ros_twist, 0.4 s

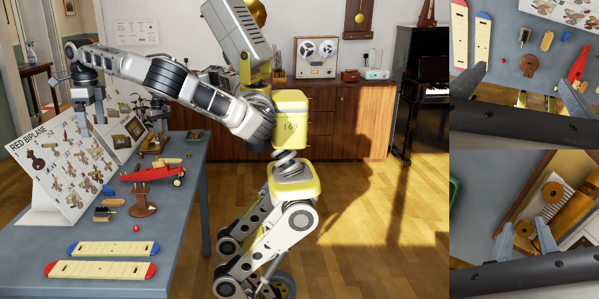R 473 -445 60, 0 0 -100, 70 72 0, 33. L 511 214 306, 0 0 -100, 0 -100 0, 110. Base. Camera 98 1184 612, 4 -93 -37, -100 -3 -3

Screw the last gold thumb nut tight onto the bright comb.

right_twist: {linear: {x: 0.001, y: 0.001, z: 0.001}, angular: {x: 0.00, y: 0.00, z: 0.58}}
right_gripper: {position: 0.012}
left_twist: {linear: {x: 0.000, y: 0.000, z: 0.000}, angular: {x: 0.00, y: 0.00, z: 0.00}}
left_gripper: {position: 0.110}
cmd_vel: {linear: {x: 0.000, y: 0.000}, angular: {z: 0.000}}
